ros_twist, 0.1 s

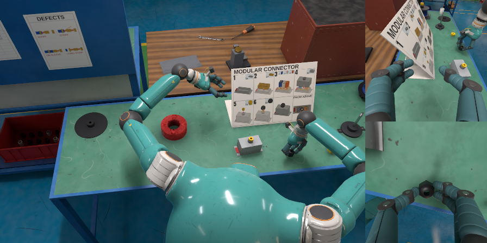R 494 -146 46, 1 0 -100, 78 -63 0, 26, tips 0 -21 145, 12 21 146, -12 22 146. L 573 229 229, 42 -72 -56, -86 -51 0, 51, tips 0 35 145, 12 -33 146, -12 -33 147. Base. Camera -396 -25 1221, 57 27 -78, 41 -91 -2

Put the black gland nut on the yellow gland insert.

right_twist: {linear: {x: -0.022, y: 0.143, z: 0.138}, angular: {x: 0.00, y: -0.01, z: 0.61}}
right_gripper: {position: 0.011}
right_thumb: {thumb_x: 0.000, thumb_y: -0.011, thumb_z: 0.005}
right_index: {index_x: 0.000, index_y: 0.000, index_z: 0.000}
right_middle: {middle_x: 0.000, middle_y: 0.000, middle_z: 0.000}
left_twist: {linear: {x: -0.129, y: -0.111, z: -0.110}, angular: {x: -0.10, y: -0.07, z: 0.08}}
left_gripper: {position: 0.077}
left_thumb: {thumb_x: 0.000, thumb_y: 0.000, thumb_z: 0.000}
left_index: {index_x: 0.000, index_y: 0.000, index_z: 0.000}
left_middle: {middle_x: 0.000, middle_y: 0.000, middle_z: 0.000}
cmd_vel: {linear: {x: 0.000, y: 0.000}, angular: {z: 0.00}}
